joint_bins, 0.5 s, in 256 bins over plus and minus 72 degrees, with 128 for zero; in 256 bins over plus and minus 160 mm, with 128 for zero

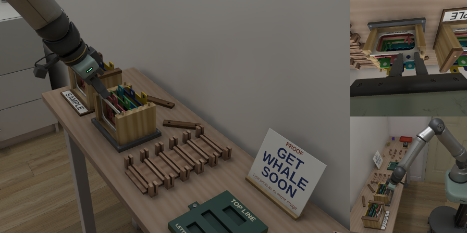R joints -12 37 25 103 -60 33 78, 581 258 123, 44 -2 -90, 0 100 -2, 24. Torso joints 524. Camera 253 -512 612, 49 66 -57, 82 -58 2

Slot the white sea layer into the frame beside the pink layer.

127 129 127 128 127 127 130 89 128
